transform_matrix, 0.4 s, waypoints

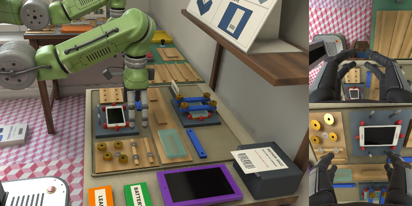R 511 -168 80, -1 0 -100, 1 100 0, 126, tips 18 -72 146, 18 72 146, -18 72 147, -18 -72 146. L 500 217 121, 0 0 -100, 100 -4 0, 21, tips 19 19 147, 18 -18 146, -18 -18 146, -18 18 146. Base. Camera 409 -824 512, 21 83 -52, 98 -21 5
right matrix: -1.000 0.007 -0.009 0.511 0.007 1.000 0.004 -0.168 0.009 0.004 -1.000 0.080; gripper: 0.126; thumb: 0.018 -0.072 0.146; index: 0.018 0.072 0.146; middle: -0.018 0.072 0.147; ring: -0.018 -0.072 0.146
left matrix: 0.039 0.999 0.005 0.500 0.999 -0.039 -0.001 0.217 -0.001 0.005 -1.000 0.121; gripper: 0.021; thumb: 0.019 0.019 0.147; index: 0.018 -0.018 0.146; middle: -0.018 -0.018 0.146; ring: -0.018 0.018 0.146
base: 0.000 0.000 0.000

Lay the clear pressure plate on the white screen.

right matrix: -1.000 0.007 -0.005 0.576 0.007 1.000 -0.001 -0.236 0.005 -0.001 -1.000 0.074; thumb: 0.018 -0.072 0.147; middle: -0.018 0.071 0.147
left matrix: 0.039 0.999 0.004 0.500 0.999 -0.039 -0.001 0.217 -0.001 0.004 -1.000 0.121
